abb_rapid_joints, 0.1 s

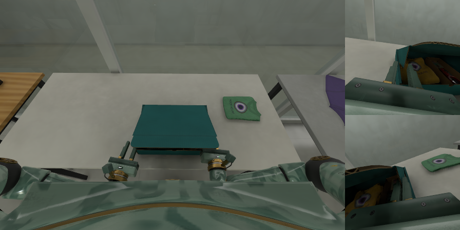R joints 31 38 -108 105 -21 -116 163, 343 -179 129, 99 -5 -14, -7 -99 -11, 3. L joints 32 44 -116 110 -35 -108 152, 301 178 133, 98 -16 -14, -17 -98 -5, 26. Torso joints 467. Base. Head 0 57. Camera 99 0 691, 54 0 -84, 0 -100 0
T_ROB_R: MoveAbsJ [31.2,38.0,-108.4,105.4,-21.2,-116.1,163.4], vmax, fine, tool0;
T_ROB_R: g_MoveTo 2.8;
T_ROB_L: MoveAbsJ [32.2,44.4,-116.4,110.3,-34.9,-108.2,152.1], vmax, fine, tool0;
T_ROB_L: g_MoveTo 25.7;
Set_torso [466.8];
Set_base [0.0,0.0,0.0];
Set_head [0.0,57.3];

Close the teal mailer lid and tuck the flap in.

T_ROB_R: MoveAbsJ [31.0,38.0,-108.0,105.5,-20.9,-116.3,163.6], vmax, fine, tool0;
T_ROB_R: g_MoveTo 5.1;
T_ROB_L: MoveAbsJ [35.8,47.0,-120.8,110.4,-38.6,-105.6,148.0], vmax, fine, tool0;
Set_head [0.0,57.2];
